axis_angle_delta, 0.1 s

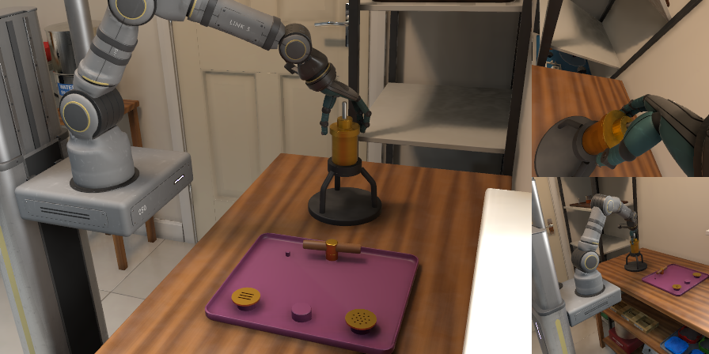R 543 195 191, -1 -3 -100, 83 56 -3, 68, tips 13 -1 105, 18 79 106, 3 80 106. Base. Camera 856 -967 636, -36 84 -42, 93 37 -5

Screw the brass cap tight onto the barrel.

position: 0.2 0.0 0.5; rotation: 0.05 0.00 1.00 34.0; gripper: 6.7; thumb: 0.0 0.0 0.0; index: 0.0 0.0 0.0; middle: 0.0 0.0 0.0
base: 0.0 0.0 0.0
